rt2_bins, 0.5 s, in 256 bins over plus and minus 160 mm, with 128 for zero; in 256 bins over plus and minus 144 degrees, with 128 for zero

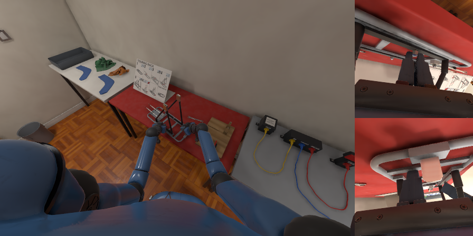R 615 59 24, 38 59 -71, -84 55 0, 0. L 610 208 39, 74 -7 -67, 8 100 -1, 9. Base. Camera 102 12 805, 61 10 -78, 17 -99 0

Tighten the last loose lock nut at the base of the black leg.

0 128 128 128 128 128 128 254 128 128 128 128 128 93 255 128 128 128
